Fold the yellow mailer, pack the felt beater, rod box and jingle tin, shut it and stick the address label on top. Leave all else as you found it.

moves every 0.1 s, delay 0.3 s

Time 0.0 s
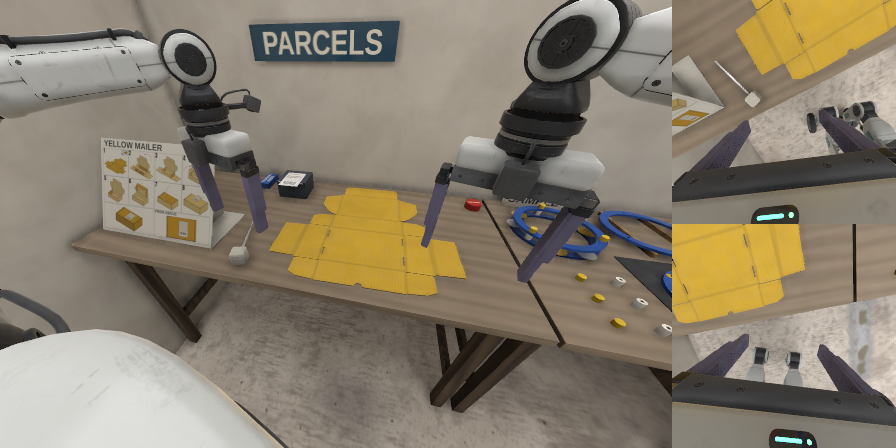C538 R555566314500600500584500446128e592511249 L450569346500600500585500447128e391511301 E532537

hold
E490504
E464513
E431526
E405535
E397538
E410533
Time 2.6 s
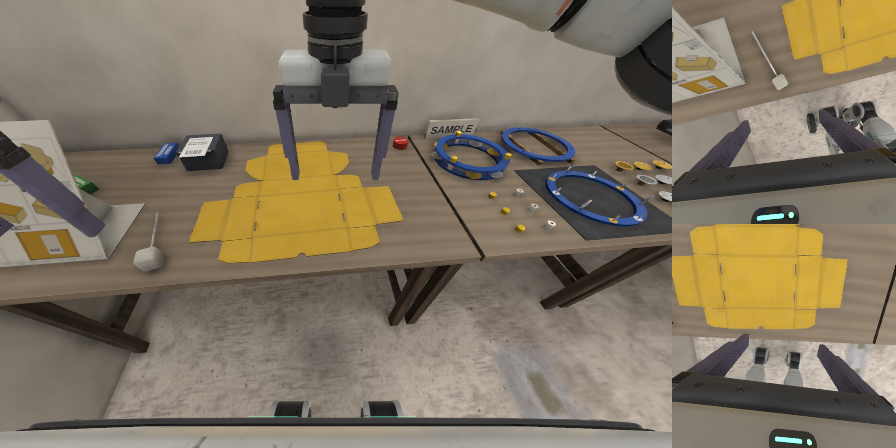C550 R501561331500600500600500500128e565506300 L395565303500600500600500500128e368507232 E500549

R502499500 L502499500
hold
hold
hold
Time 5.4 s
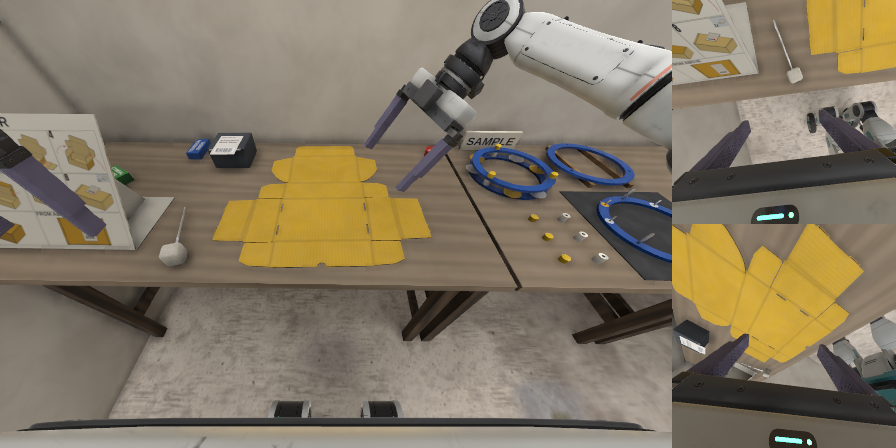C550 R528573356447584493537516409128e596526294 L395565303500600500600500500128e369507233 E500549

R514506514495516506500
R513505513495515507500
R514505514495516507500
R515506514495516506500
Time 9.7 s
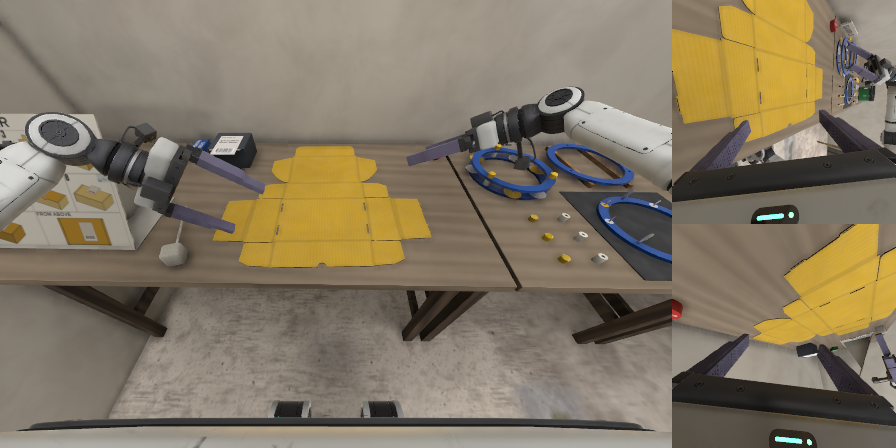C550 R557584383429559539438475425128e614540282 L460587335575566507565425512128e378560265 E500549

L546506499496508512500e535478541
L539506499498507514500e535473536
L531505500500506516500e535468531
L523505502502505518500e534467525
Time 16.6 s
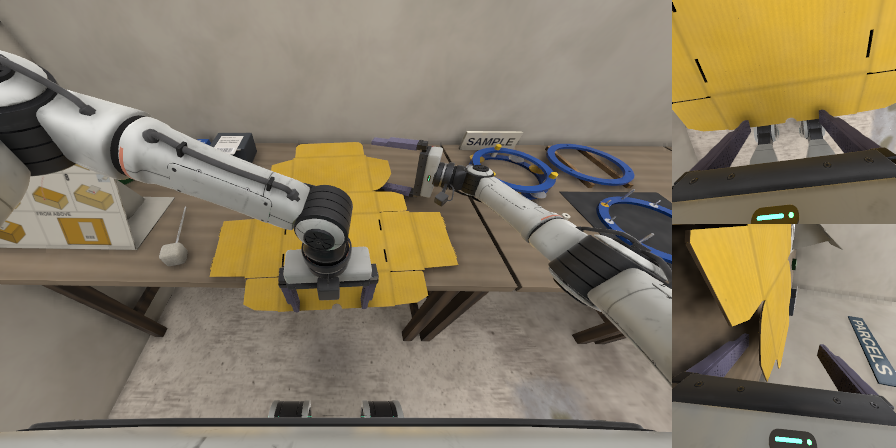C550 R525595392411512543489401505128e589569290 L498617295501600500600499504128e428522301 E500549

R500501500500500500500 L500488503e500489498
L498480508
L494483523502500501500
L489491539504500500500
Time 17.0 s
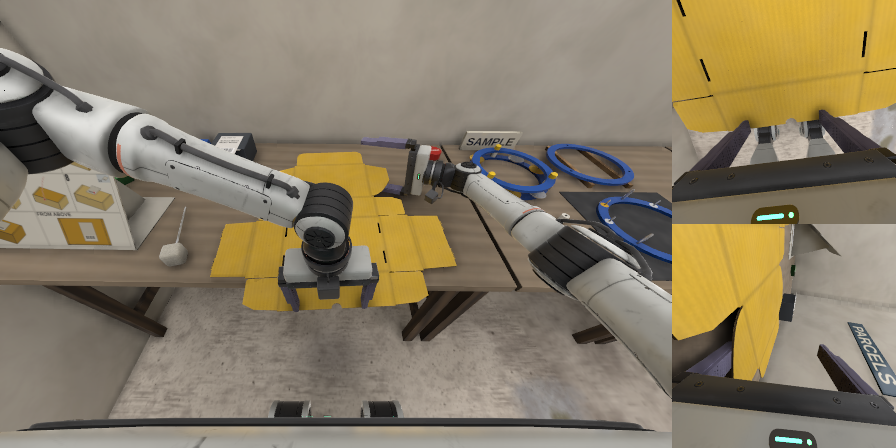C550 R521595392410512541489401505128e586568291 L498614295500600500600500504128e428520300 E500549

L487497548504500500500
L486499551505500501500e491500498
L486499551505500501500e495500499
L486500548505500500500e496504500
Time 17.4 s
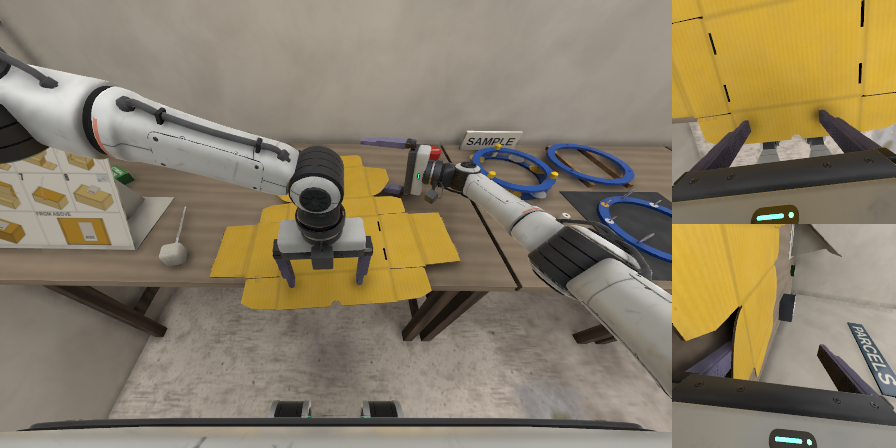C550 R521595392410512541489401505128e586568291 L494609310500600504600500504128e423518299 E500549

R500500500 L489507536504500500500
L493513523503500500500
L497515511
L499514503501500501500
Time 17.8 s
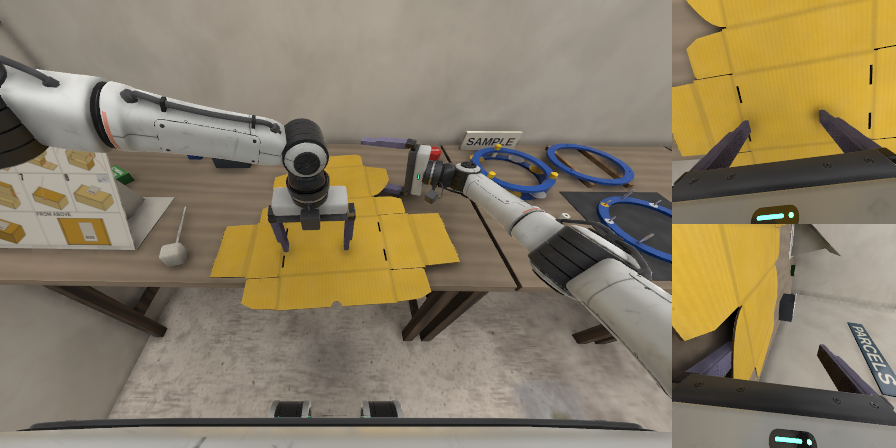C550 R521595392410512541489401505128e586568291 L489609329499600510600500504128e422519299 E500549

L499513500
L499514499
L498515499500500502500
hold
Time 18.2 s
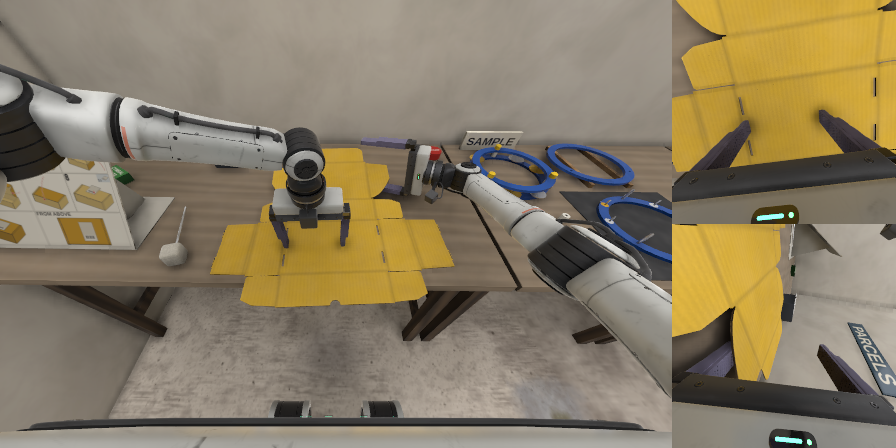C550 R521595392410512541489401505128e586568291 L488614333499599512600500504127e422523300 E500549

hold
R498491496504496498500
R496482490509493496491
R496479486511492494500
R496481483513490493476
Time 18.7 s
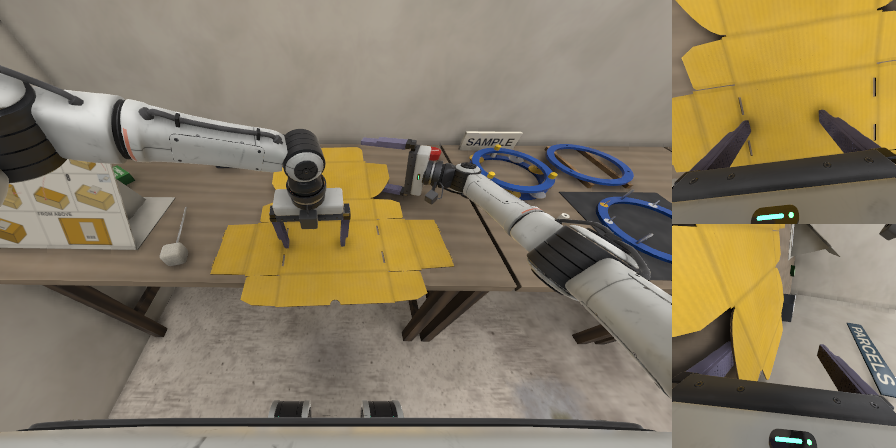C549 R521595392409512541489401504128e586568292 L488614334499599512600500504127e422523300 E500549

R496486481513490493500
R495490480513490493484
R495494478513490493500
R496495477512490493493
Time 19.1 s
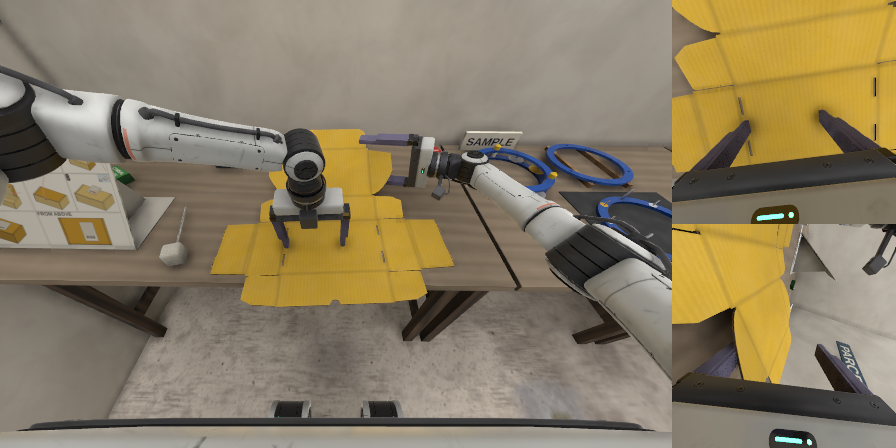C549 R519586384406514531480403483104e593566290 L488614334499599512600500504127e422523300 E500549

R497497476512490492500
R498499476512490492494
R499501476512490492500
R499502476512491492500
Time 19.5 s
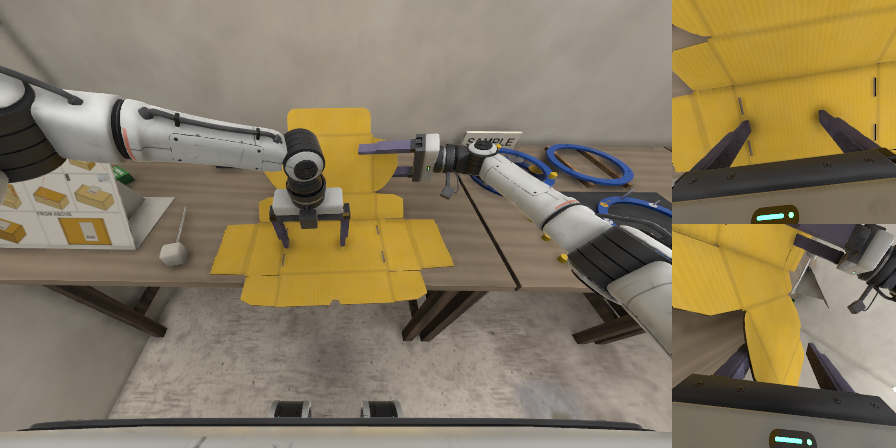C549 R518583374404519520474412461086e598564288 L488614334499599512600500504127e422523300 E500549

R500504477513491492500
R502506477513490493500
R503508477512490493500
R503509478512491493500
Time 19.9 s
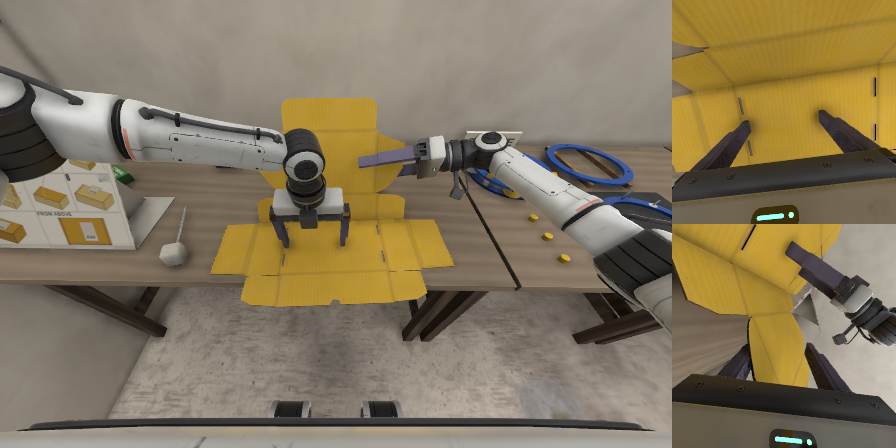C549 R517582364405528511471425440080e604563284 L488614334499599512600500504127e422523300 E500549

R503511480513491493500
R504513482513490493500
R505516483512490493500
R506518485512491493500e508497494
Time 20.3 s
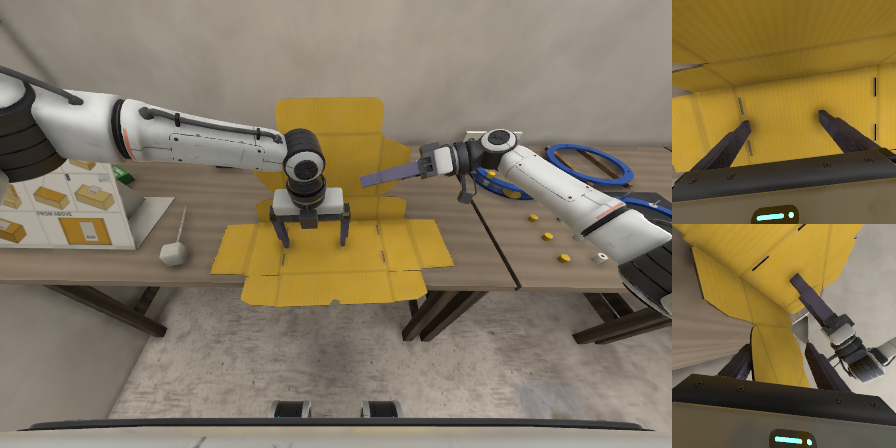C549 R518585353407537505473443422080e609563281 L488614334499599512600500504127e422523301 E500549

R508518487512491493500
R509517489512490493500
R513518493512490493500
R518518497512490492500
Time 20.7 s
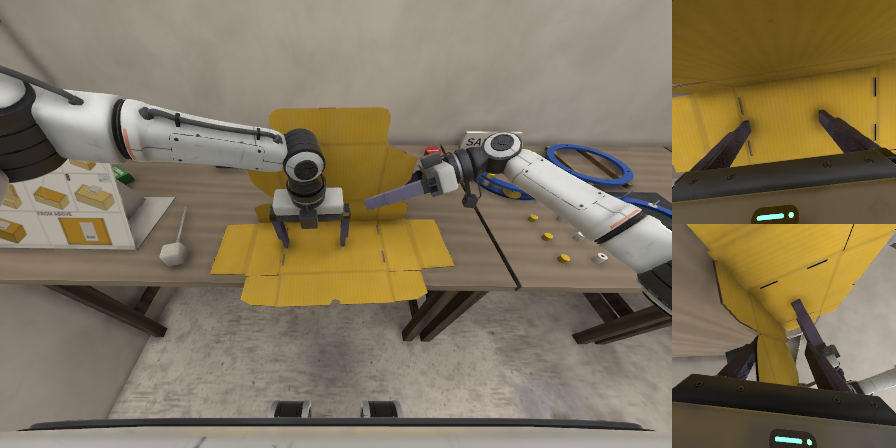C549 R520591346412547500480464409080e613562278 L488614334499599512600500504127e422523301 E500549

R522517501512491491500
R526516504511491491500
R532515505509492492500
R534514505507494492500
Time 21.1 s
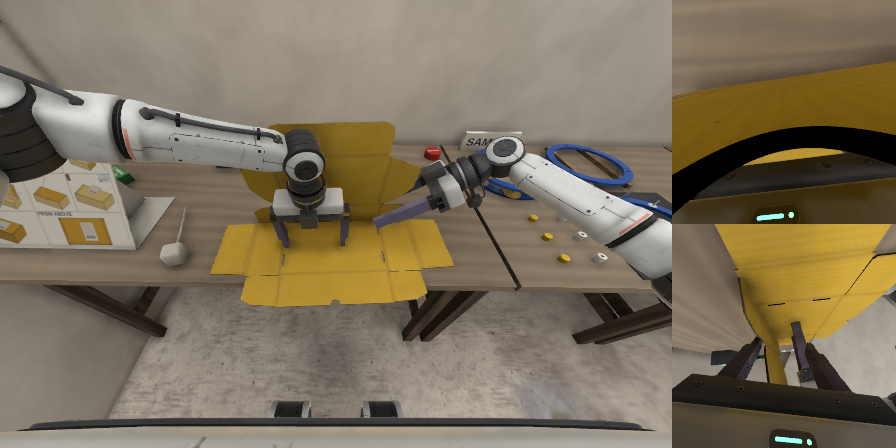C549 R526598343417556498492485401080e614561277 L488614334499599512600500504127e422523300 E500549

R524509498504500490500
R509503490502505488500
R490496486500508487500
R476491488499509488500
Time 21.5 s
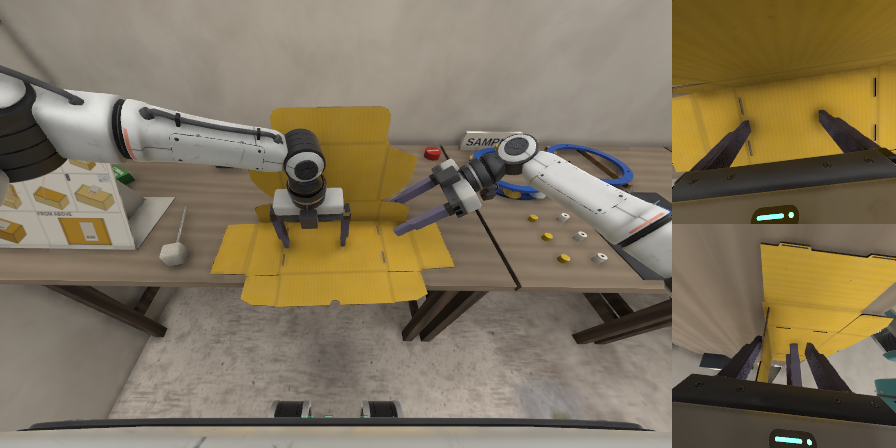C549 R539604344425566498501499400080e617559274 L488614334499599512600500504127e422523300 E500549

R466491496499505489500
R462495506499501491500e475491530
R464503515499500492500e468493533
R470510521499500494500e466497530
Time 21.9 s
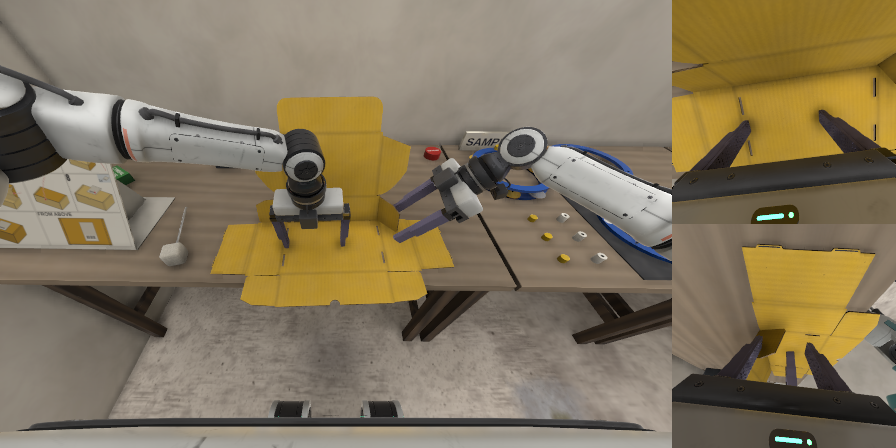C549 R533601338439579507490501401080e617554276 L488614334499599512600500504127e422523301 E500549

R477516523499499495500
R484518522499498496500
R492512514500499498500
R499504505501499499500
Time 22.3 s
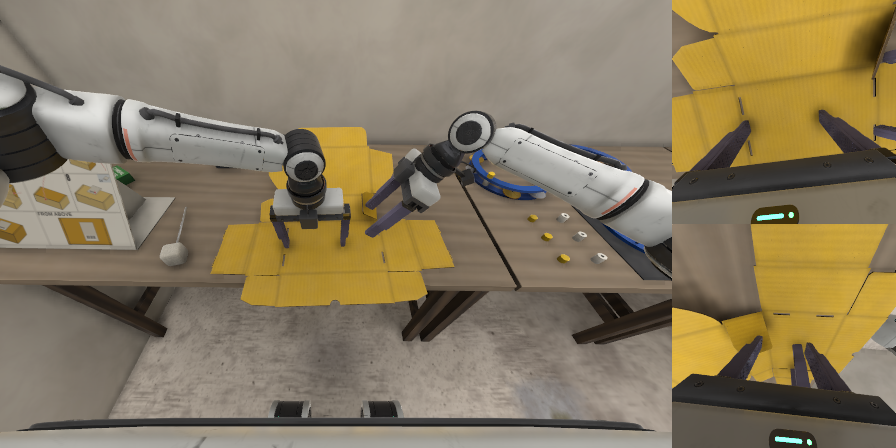C549 R519603345449586505490500400079e603552289 L488614334499599512600500504127e422523301 E500549

R506496496504495498500
R512491489506490497500
R515488485508487497500
R516488482508486497483
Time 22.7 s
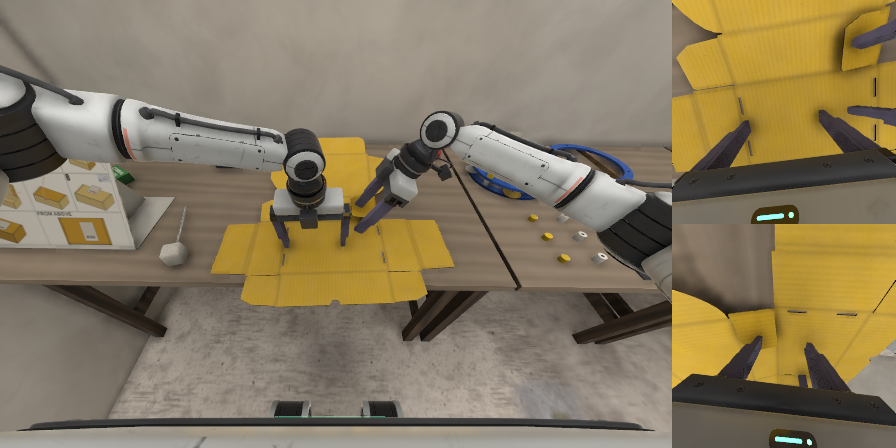C549 R516606349452588504493501400080e600552291 L488614334499599512600500504127e422523301 E500549

R517491477507485495500
R517495473506485492460
R516500469505485491460
R513504465504486491460
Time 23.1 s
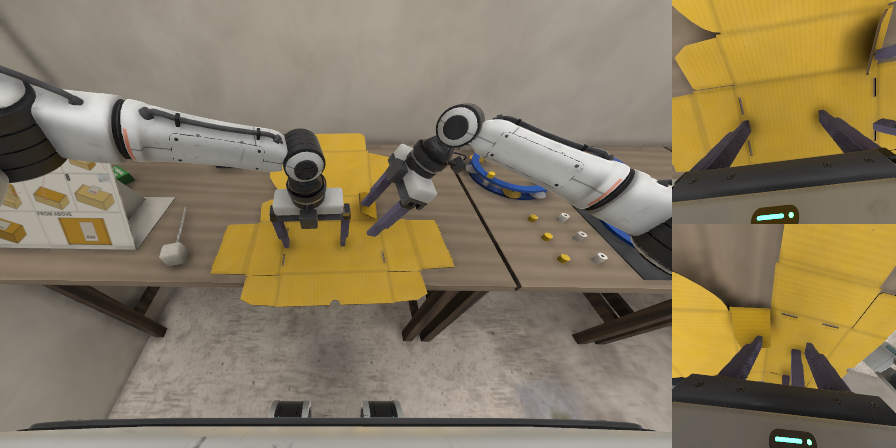C549 R522601342455589506510512401080e606550287 L488614334499599512600500504127e422523301 E500549

R506507462504486490460
R499510459504485490460e502494499
R491512457503485490500
R484514456503486490500
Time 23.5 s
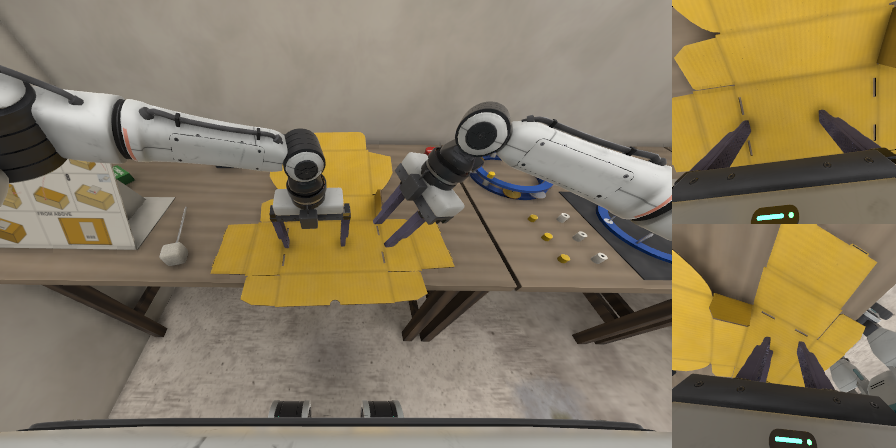C549 R529601326467594506536519409030e614547282 L488614334499599512600500504127e422523301 E500549

R481514456503486489500
R482514456503486490500
R483513460503487491500
R486511466502489492500
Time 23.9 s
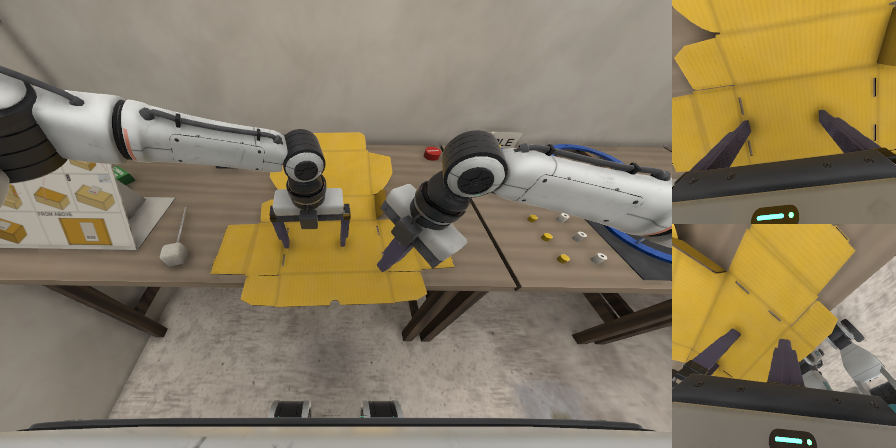C549 R524606306481598507558517421000e608547287 L488614334499599512600500504127e422523301 E500549

R492506481
R498502494499498499500
R500501500
hold
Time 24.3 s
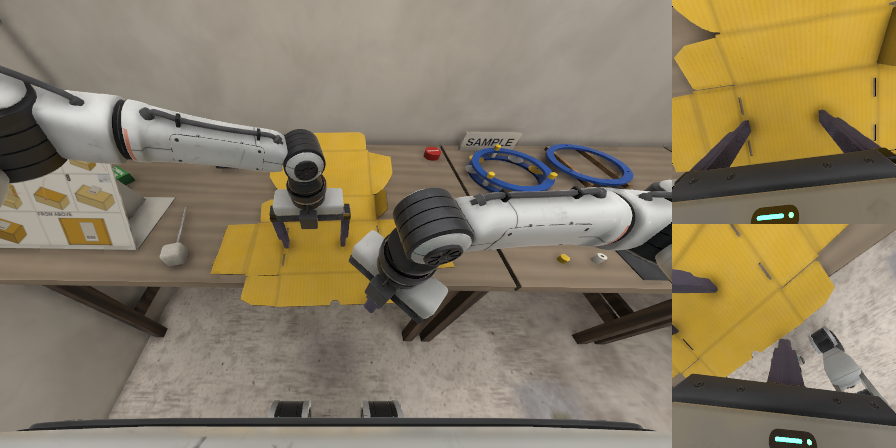C549 R517610290492599509574512433000e596549294 L488614334499599512600500504127e422523301 E500549

hold
hold
R500502502
hold
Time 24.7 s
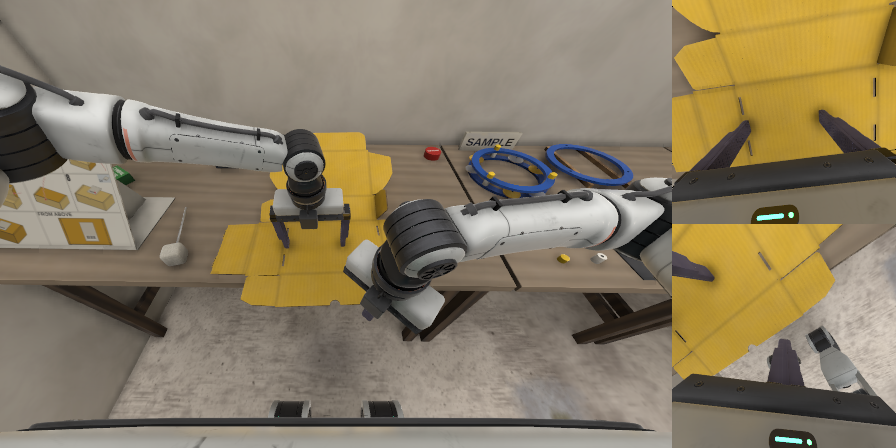C549 R517611289493599508574511434000e596549294 L488614334499599512600500504127e422523301 E500549

hold
R500501502
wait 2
R497517503504499499500e494505502
R494533506508497498500e489513503
R493535508508496499500e489516501
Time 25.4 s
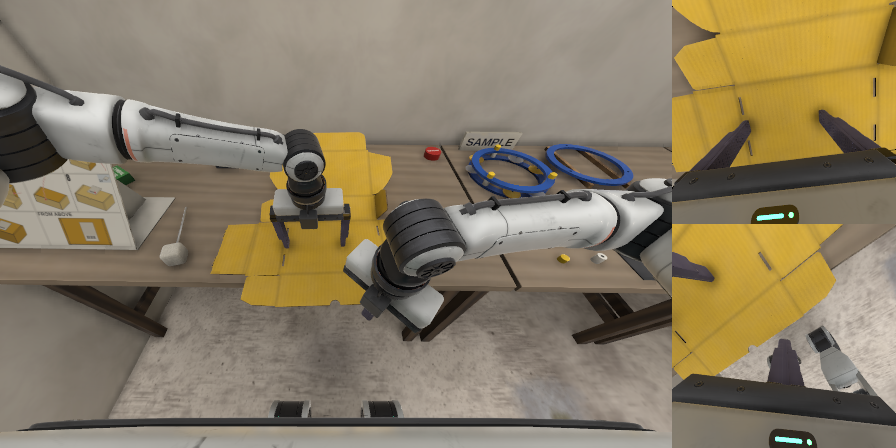C549 R517611289493599508574511433000e596549294 L488614334499599512600500504127e422523301 E500549

R493527509507497499500
R496506508
R498485507501500501500
R500473508500502504500
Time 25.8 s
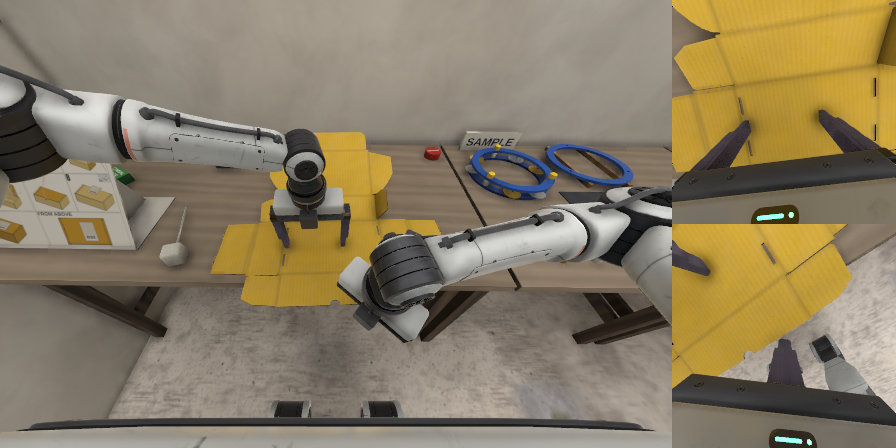C549 R515621291494598517576515437000e593554294 L488614334499599512600500504127e422523300 E500549

R500469512500505508500
R502470518499507511500
R505473523498509513500
R507477527497511515500
